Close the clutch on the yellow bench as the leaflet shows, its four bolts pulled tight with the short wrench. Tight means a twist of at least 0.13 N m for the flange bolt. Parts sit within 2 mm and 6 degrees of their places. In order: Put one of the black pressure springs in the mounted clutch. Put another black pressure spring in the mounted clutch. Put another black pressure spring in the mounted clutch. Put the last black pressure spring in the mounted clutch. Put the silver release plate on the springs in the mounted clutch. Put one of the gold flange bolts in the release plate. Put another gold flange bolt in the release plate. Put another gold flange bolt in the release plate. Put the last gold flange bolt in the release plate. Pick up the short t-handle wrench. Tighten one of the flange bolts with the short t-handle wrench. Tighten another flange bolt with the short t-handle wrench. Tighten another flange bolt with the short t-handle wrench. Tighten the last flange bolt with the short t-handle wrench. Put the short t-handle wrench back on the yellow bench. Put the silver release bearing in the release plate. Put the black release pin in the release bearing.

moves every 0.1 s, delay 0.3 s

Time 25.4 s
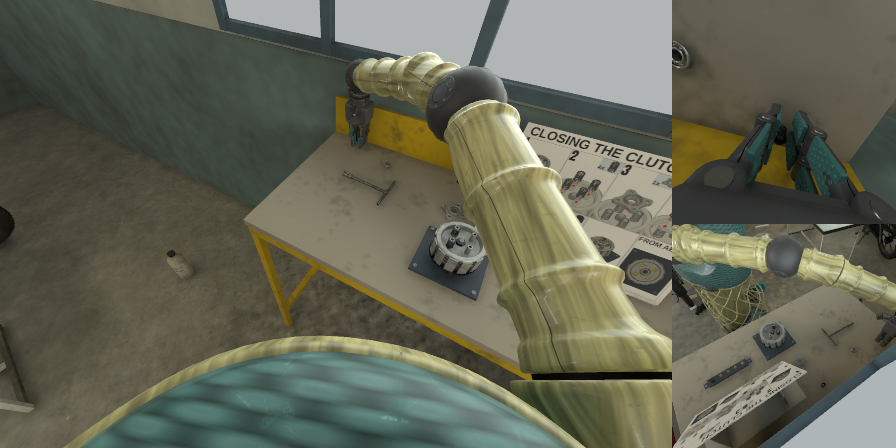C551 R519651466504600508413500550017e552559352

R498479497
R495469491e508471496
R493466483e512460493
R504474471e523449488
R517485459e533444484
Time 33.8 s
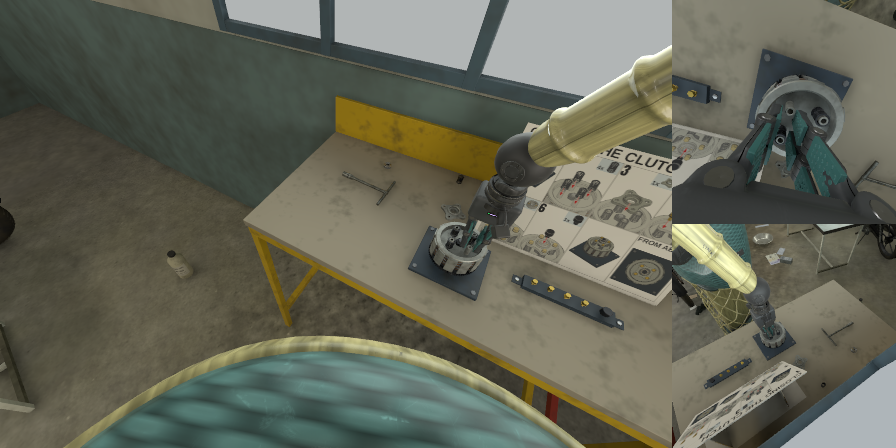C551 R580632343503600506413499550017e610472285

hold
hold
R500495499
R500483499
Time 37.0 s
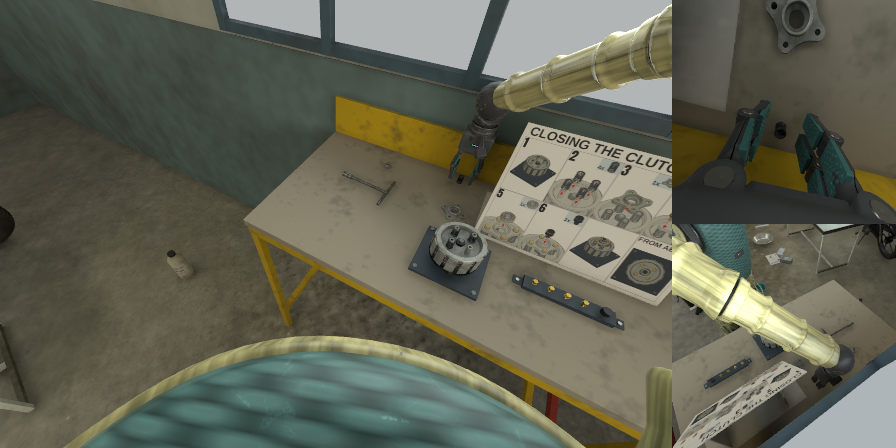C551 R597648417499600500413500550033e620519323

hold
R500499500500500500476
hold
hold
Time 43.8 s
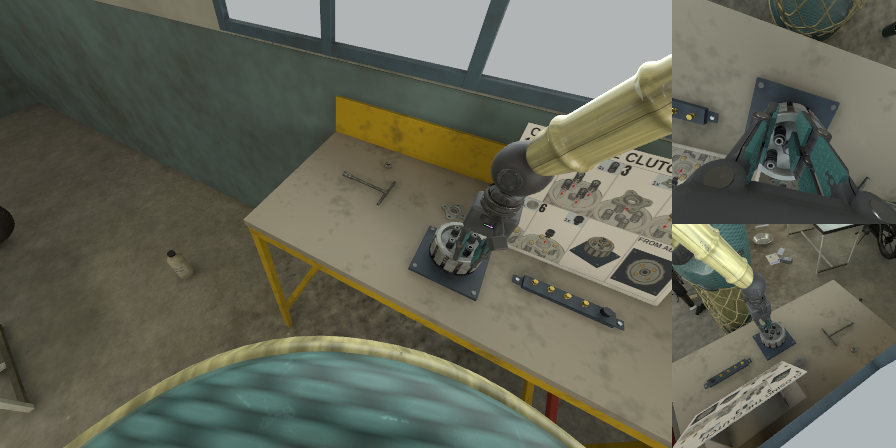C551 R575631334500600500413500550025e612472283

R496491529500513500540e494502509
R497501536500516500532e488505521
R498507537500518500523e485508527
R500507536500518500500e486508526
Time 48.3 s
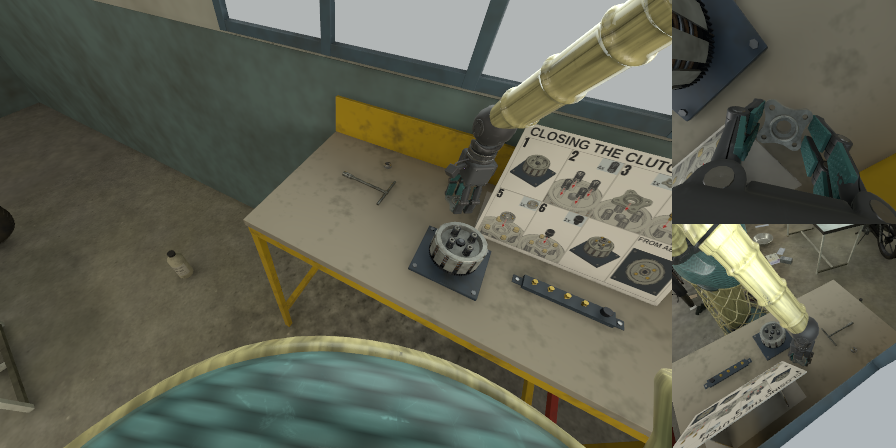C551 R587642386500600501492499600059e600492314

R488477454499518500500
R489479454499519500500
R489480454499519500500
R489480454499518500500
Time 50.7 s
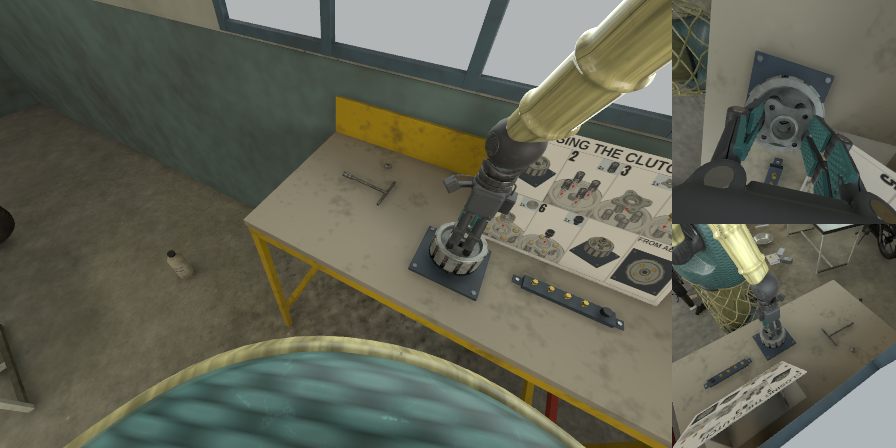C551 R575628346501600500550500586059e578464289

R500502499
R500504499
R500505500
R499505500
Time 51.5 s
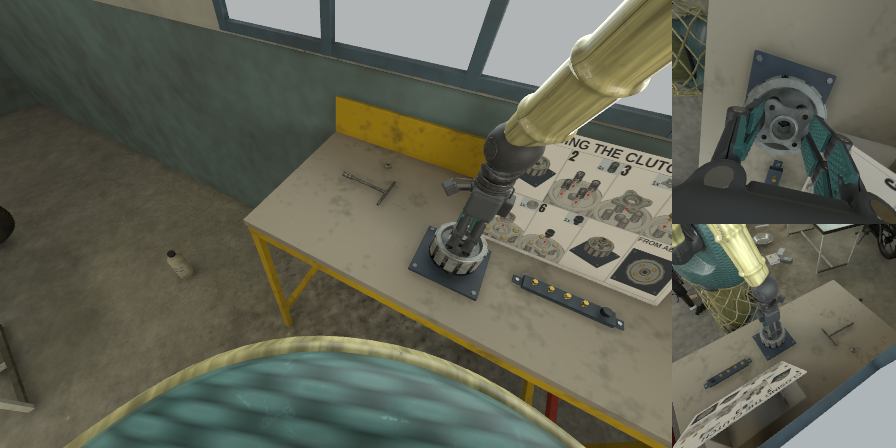C551 R575630346501600500550500586059e579465290

hold
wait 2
R500500500500500500511
hold
hold
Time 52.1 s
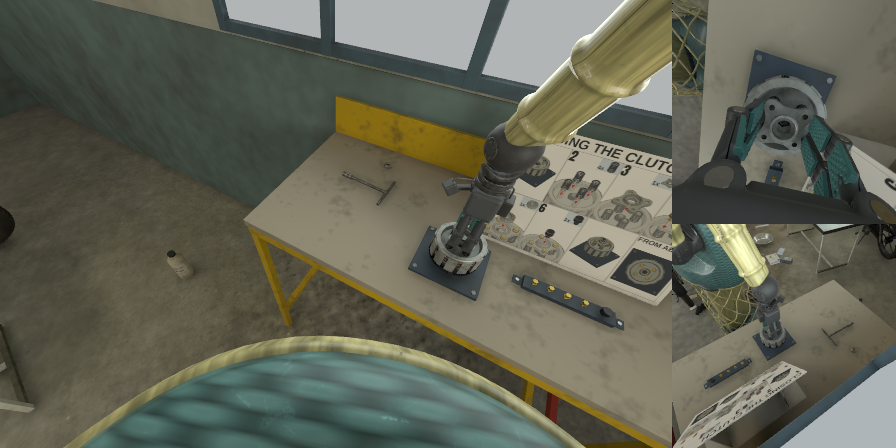C551 R575630346501600500550500586059e579465291

hold
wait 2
R499499500
R499494500e501494499
R500486500e501486500
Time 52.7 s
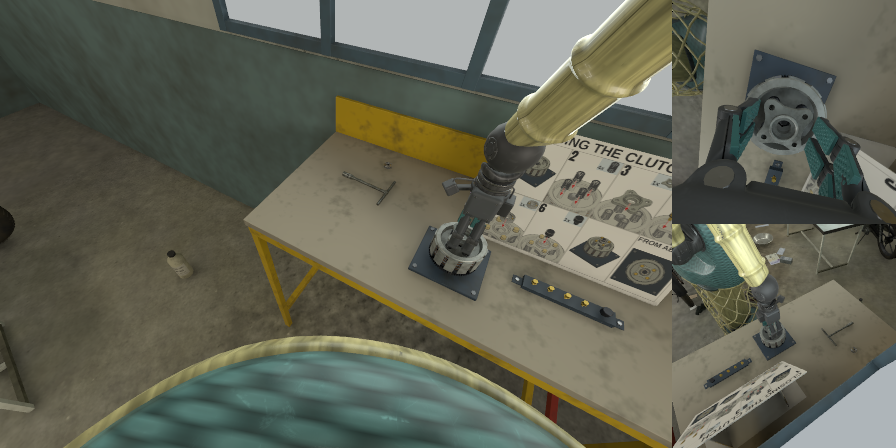C551 R575630346501600500550500586070e579465291

R500478500e501479499
R500474499e500476496
R499475500e500477497
R499478500e500479499
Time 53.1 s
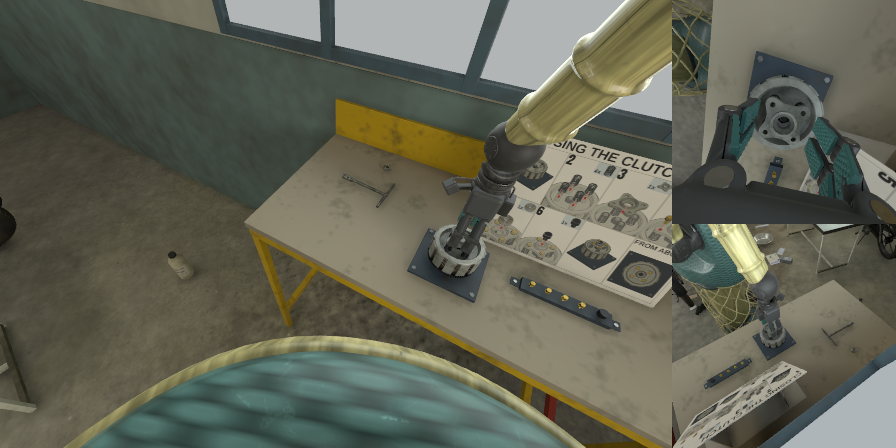C551 R575629346501600500550500586070e579466290

R500480500e500480500
R500480500e500480500
R500480500e500480501
R500484500e500482505
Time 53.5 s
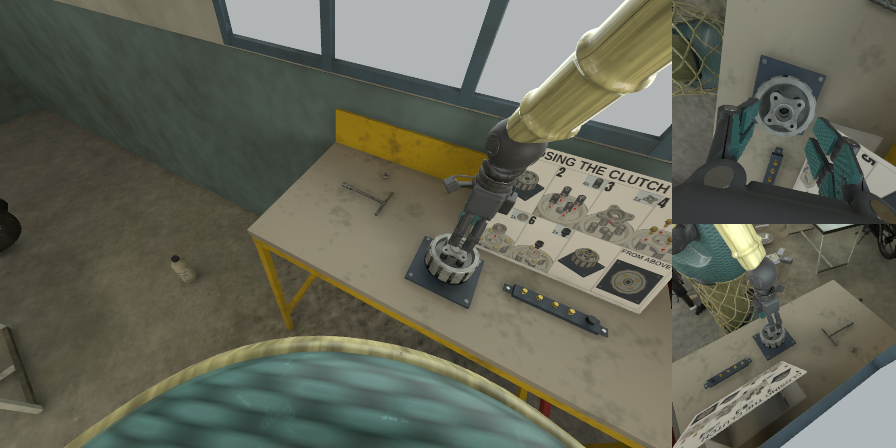C551 R575628346501600500550500586070e579465289

R500492500e500489506
Re500496503
hold
hold
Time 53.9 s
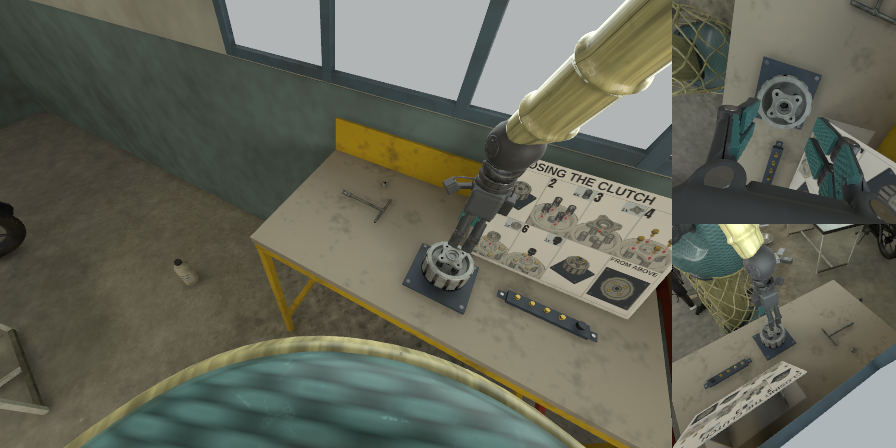C551 R575629346501600500550500586070e579466290

hold
R499499500500477500500
R499500500500453500500
R501500500500445500500e542507494
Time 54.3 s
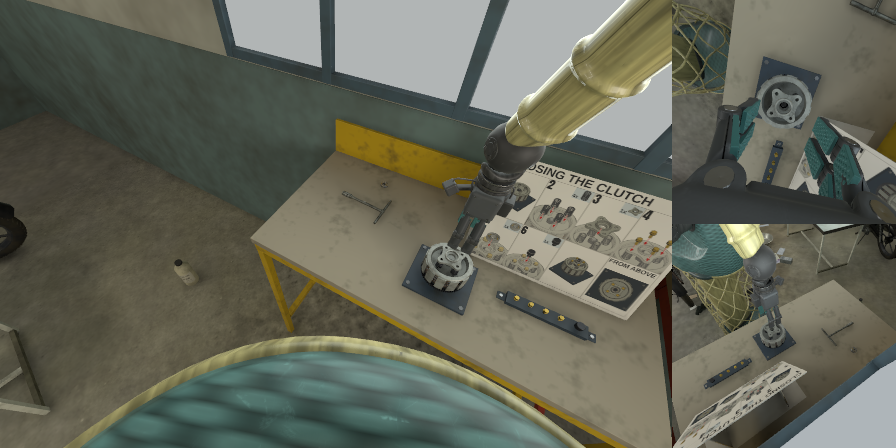C551 R575630346501600500550500586070e579465291

R503501499499448500495
R509506497500461500500
R516511495500475500490
R520514493500482500500
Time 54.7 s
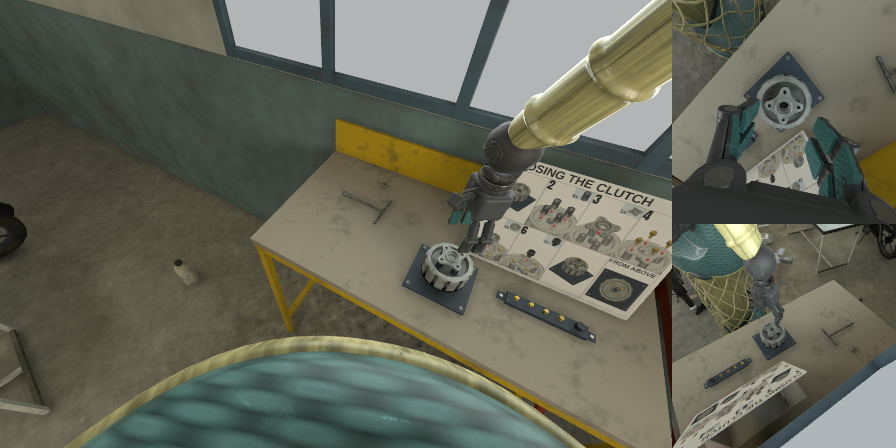C551 R575630346501600500487500599070e590467289

R522515492500483500495
R522515492500483500500e529514499
R521514493500482500496e529514498
R522514493500482500500
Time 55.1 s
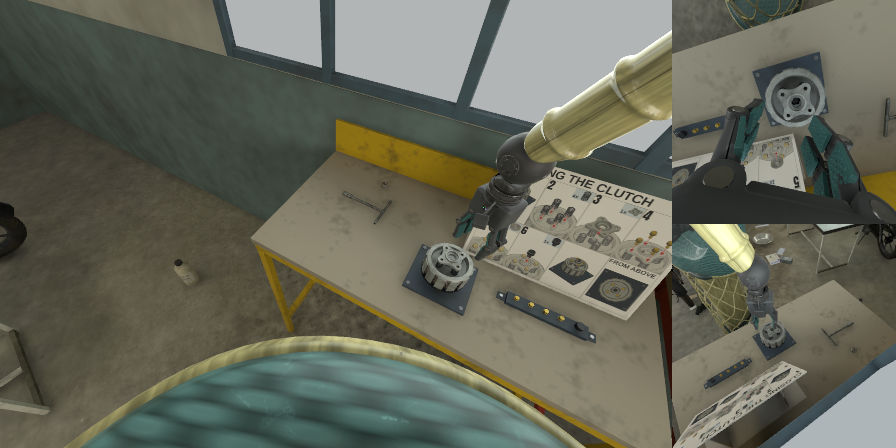C551 R583635343501600500450500587056e603472289

R521515493500483500495
R521515493500483500500
R522514493500483499495
R521514493500482499500e524514496
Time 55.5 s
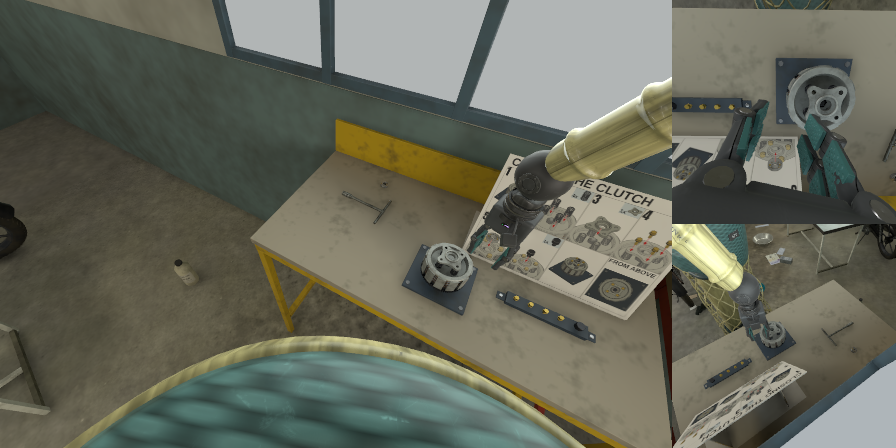C551 R592642340500600500429500570047e616478288

R521515492500482500495e527516494
R522515493500483500500e524516493
R522514493500483500495e522515493
R521514493500482499500e523515493
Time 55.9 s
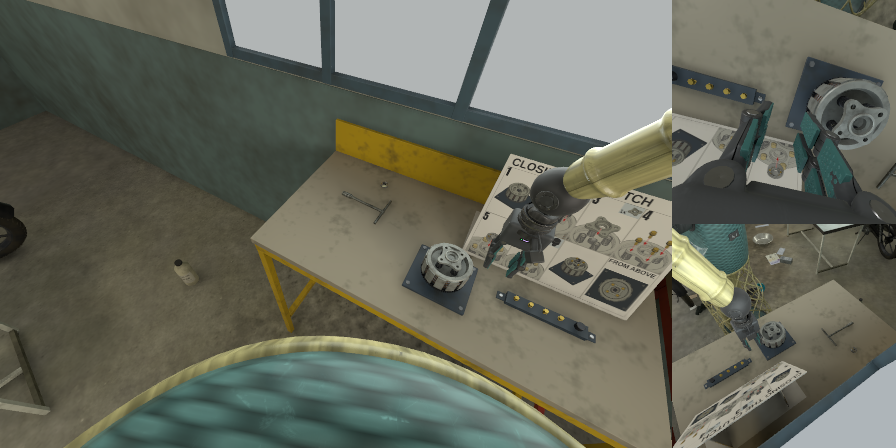C551 R602648337500600500412500548036e626484287

R521514493500482499496e522515493
R521515493500483500500
R520517493500484500500
R515521495500487500500
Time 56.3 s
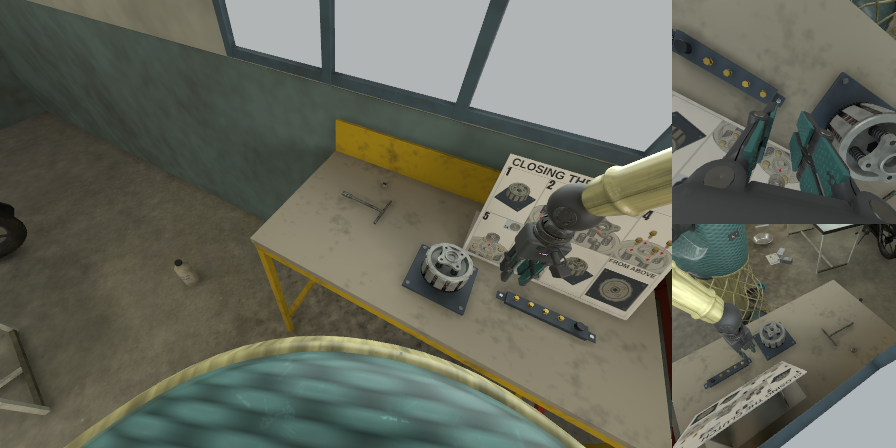C551 R612655335500600500403500523026e638491284

R509523497500491499500e506516512
R504517499e502511511
R501508499500499500497e499505507
R500502499e498501503
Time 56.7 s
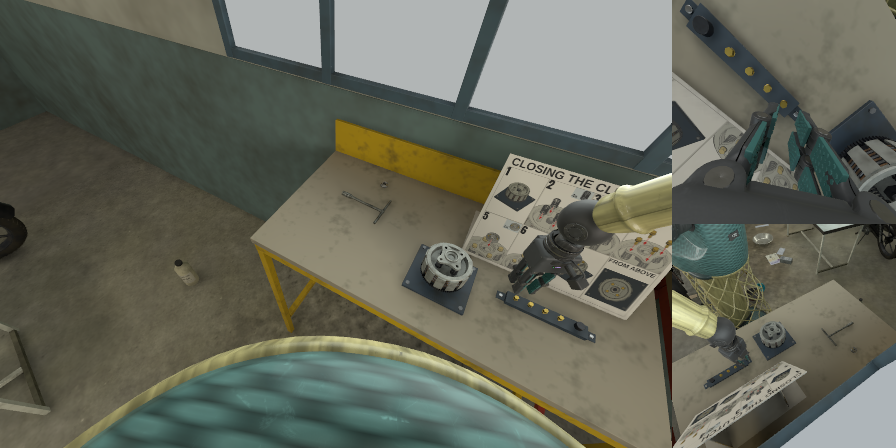C551 R619663332500600500400500501024e646498282

Re499500501
hold
hold
hold
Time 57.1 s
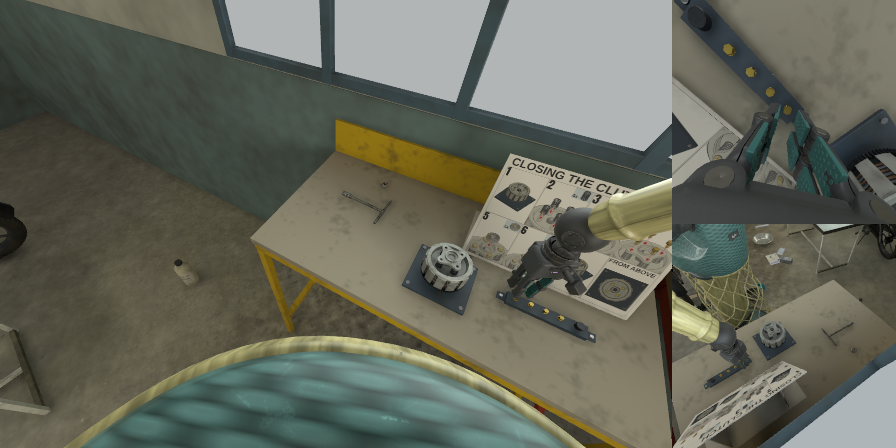C551 R620667332500600500400500499021e646501286

hold
R499506500
R498512501
R498513501500501500500
R499511501
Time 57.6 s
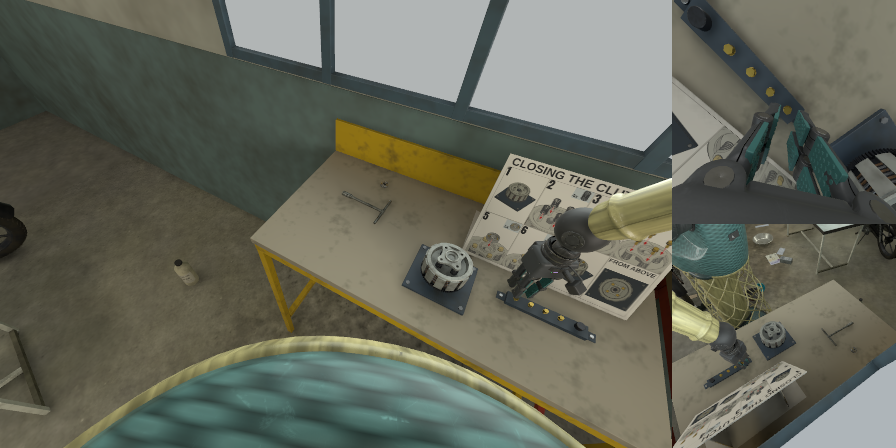C551 R620667332500600500400500499021e646501286

R500509499e497505510
R500508499e498505508
R500506500e498504506
R500504500e498503504
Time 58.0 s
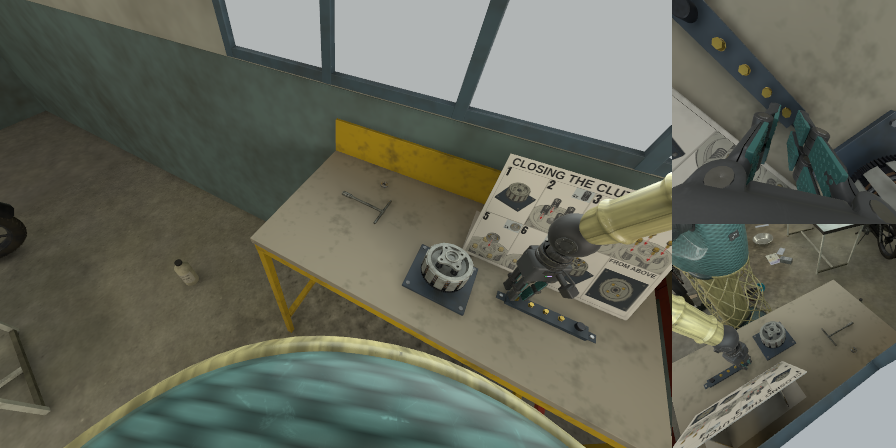C551 R620672332500600500400500500021e644504291

R499502500e499501503
R499502500500500500497e500502502
Re500501501
hold
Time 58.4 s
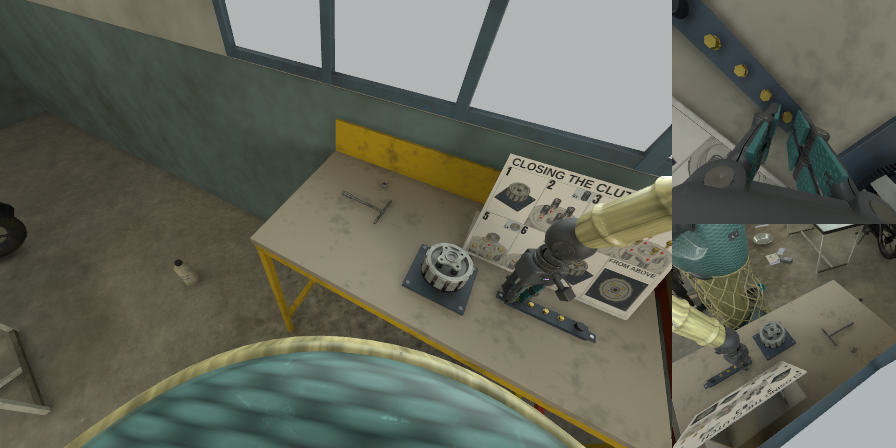C551 R620675332500600500400500500021e643505294

R500502500
hold
hold
hold
R500497500
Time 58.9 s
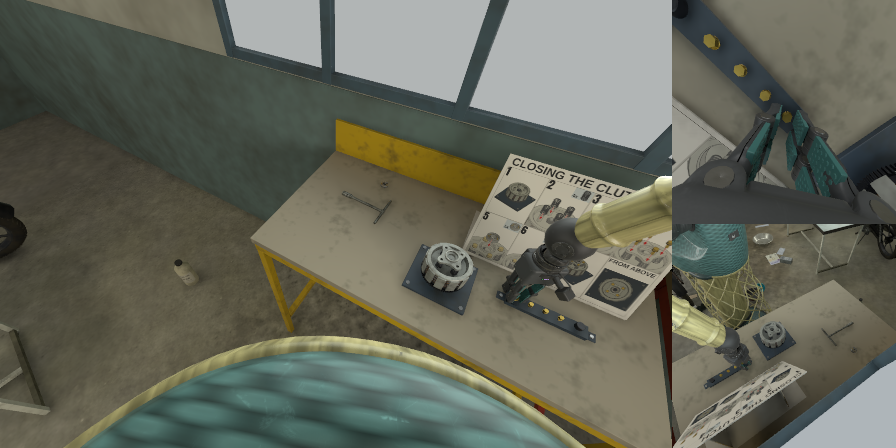C551 R620675332500600500400500500018e644506294

R500493500e501495494
R499493500e501496494
Re501498498
hold
hold
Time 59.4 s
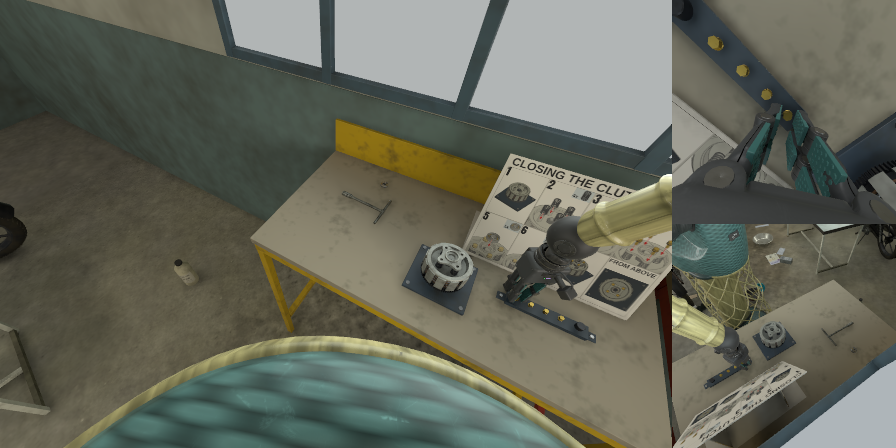C551 R620673332500600500400500500018e644505292

R500500500
R500499499500500500489
hold
R499500500
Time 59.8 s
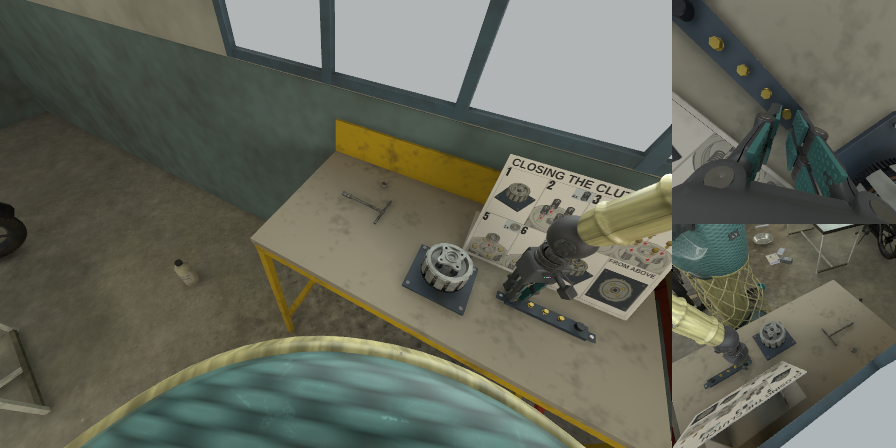C551 R620673332500600500400500500018e644505292

hold
hold
R500500500500500500497
hold
